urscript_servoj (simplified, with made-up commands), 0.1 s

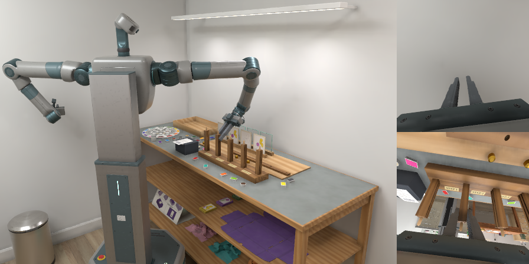R joints -58 100 10 100 -49 75 37, 238 -483 148, -54 53 -65, -70 -71 0, 23. L joints 15 98 -91 129 121 96 146, 361 653 294, 87 50 4, 50 -87 -1, 22. Torso joints 839. Base. Camera -1654 -686 774, 94 16 -30, 17 -99 -2
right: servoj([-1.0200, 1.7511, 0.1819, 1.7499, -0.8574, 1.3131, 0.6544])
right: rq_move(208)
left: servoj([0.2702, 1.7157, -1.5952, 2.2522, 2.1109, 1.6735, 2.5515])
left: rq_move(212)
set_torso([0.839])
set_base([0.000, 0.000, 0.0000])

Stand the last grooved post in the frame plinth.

right: servoj([-1.0410, 1.7555, 0.1953, 1.7423, -0.8531, 1.3102, 0.6474])
right: rq_move(255)
left: servoj([0.2702, 1.7118, -1.5949, 2.2519, 2.1109, 1.6750, 2.5470])
set_torso([0.840])
set_base([0.000, 0.000, 0.0002])
